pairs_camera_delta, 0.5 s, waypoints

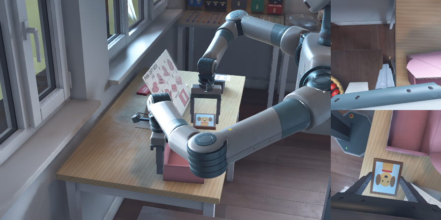R 177 46 1954, 0 90 44, -100 -4 9, 99. L -19 213 1536, 0 90 44, 13 -44 89, 0. Base. Camera 1000, 0 -90 -44

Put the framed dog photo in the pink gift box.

R: position x=-61 y=+70 z=-188 rotation rx=-0.1 ry=+0.9 rz=+0.5 grip=-10 | L: position x=+0 y=+0 z=-1 grip=+4 | base forward=+0 left=+0 turn_left=+0.0
